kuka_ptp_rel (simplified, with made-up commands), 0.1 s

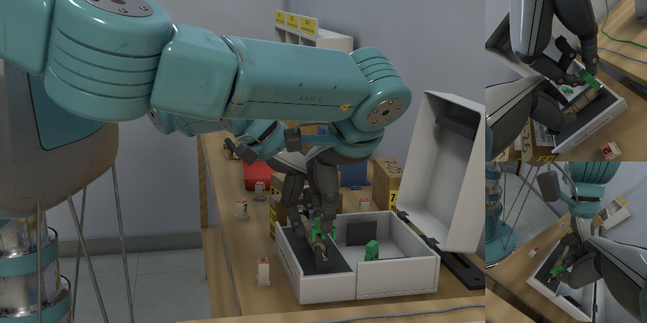R joints 73 15 -82 59 106 -68 -77, 496 -30 119, 0 0 -100, -36 93 0, 0, tips 15 38 124, 16 58 125, 7 45 63. L joints 30 2 -51 93 -15 -93 68, 473 37 74, 1 0 -100, -94 -35 -1, 3, tips 15 -33 123, 16 -58 125, 7 -44 63. Torso joints 334. Base. Camera 543 -722 422, -21 93 -30, 98 22 -2

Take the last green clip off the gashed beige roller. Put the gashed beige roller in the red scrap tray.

R: PTP_REL {A1 0.32, A2 0.25, A3 0.14, A4 0.64, A5 -0.04, A6 -0.21, A7 0.55}
R: SET_thumb({thumb_x -0.5, thumb_y -1.5, thumb_z 1.0})
R: SET_index({index_x -0.5, index_y 1.1, index_z 1.0})
L: PTP_REL {A1 0.05, A2 -0.04, A3 0.05, A4 0.53, A5 -0.01, A6 -0.54, A7 -0.20}
L: GRIP(0.0)
L: SET_thumb({thumb_x -2.4, thumb_y 15.7, thumb_z 7.0})
L: SET_index({index_x -3.5, index_y -16.0, index_z 9.1})
